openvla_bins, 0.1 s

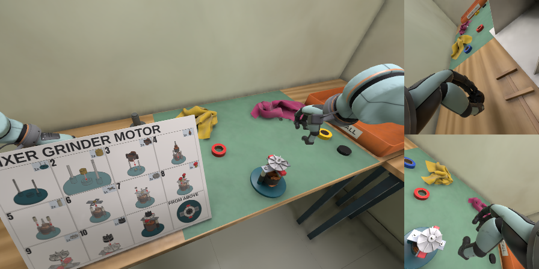R 263 1 454, -2 73 68, 3 -68 73, 20, tips 14 17 90, 14 62 91, 5 37 62. L -415 74 546, -2 73 68, -76 43 -49, 25, tips 13 -19 104, 20 -57 105, 6 -57 105. Base. Camera 510, 2 -73 -68

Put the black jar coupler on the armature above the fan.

128 128 128 128 128 128 63 128 128 128 128 128 128 128 128 128 135 117 129 128 118 119 33 128 127 128 128 128 128 128 128 128 128 128 128
